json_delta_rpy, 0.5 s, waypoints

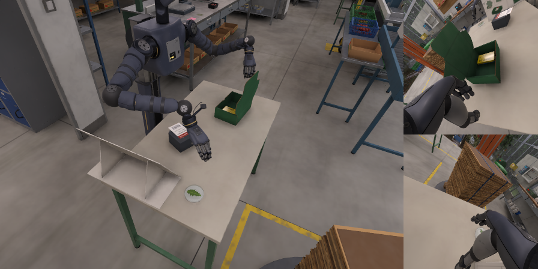R 559 -414 929, 1 1 -100, 95 -30 0, 96, tips 15 -12 123, 21 104 125, 4 106 125, -12 106 122, -28 105 102. L 468 351 963, 0 0 -100, -55 84 0, 34, tips 15 -22 124, 21 -71 125, 4 -71 125, -13 -72 122, -28 -74 109. Base. Camera 912 -1082 1721, -35 65 -68, 86 50 4

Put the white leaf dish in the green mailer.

{"right": {"position": {"x": 55.7, "y": -143.0, "z": -48.7}, "rotation": {"roll": -0.2, "pitch": 0.1, "yaw": -28.1}, "thumb": {"thumb_x": 0.0, "thumb_y": -0.2, "thumb_z": 0.7}, "index": {"index_x": 0.0, "index_y": 1.8, "index_z": -0.7}, "middle": {"middle_x": 0.1, "middle_y": 0.7, "middle_z": -0.1}, "ring": {"ring_x": 0.1, "ring_y": 0.2, "ring_z": 0.0}, "little": {"little_x": 0.1, "little_y": -0.7, "little_z": 0.1}}, "left": {"position": {"x": 0.2, "y": 0.1, "z": 0.2}, "thumb": {"thumb_x": 0.1, "thumb_y": 0.0, "thumb_z": 0.0}, "index": {"index_x": 0.1, "index_y": -0.7, "index_z": 0.3}, "middle": {"middle_x": 0.0, "middle_y": 0.2, "middle_z": -0.1}, "ring": {"ring_x": 0.0, "ring_y": 0.4, "ring_z": -0.4}, "little": {"little_x": 0.1, "little_y": 0.1, "little_z": 0.0}}}
